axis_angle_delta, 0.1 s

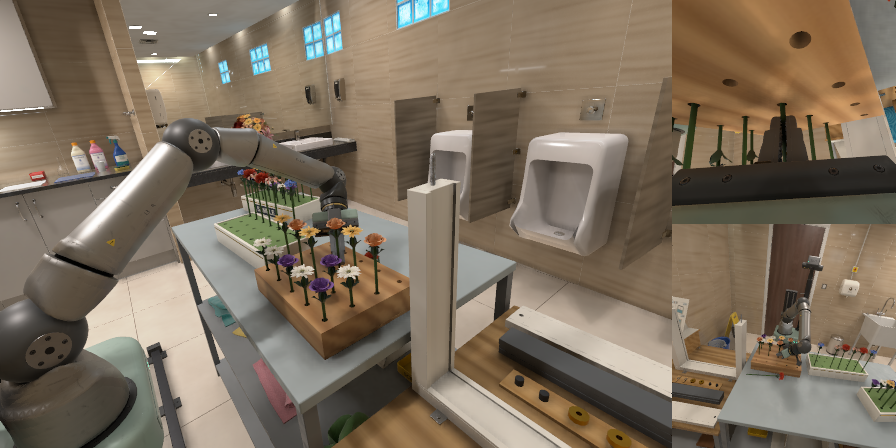R 569 -12 219, -43 -61 -67, 82 -57 0, 5. Base. Camera 195 -581 566, 52 78 -35, 81 -58 -10

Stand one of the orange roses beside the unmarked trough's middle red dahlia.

position: 0.0 0.0 1.5; rotation: 0.26 -0.46 0.85 0.1; gripper: 0.0
base: 0.0 0.0 0.0
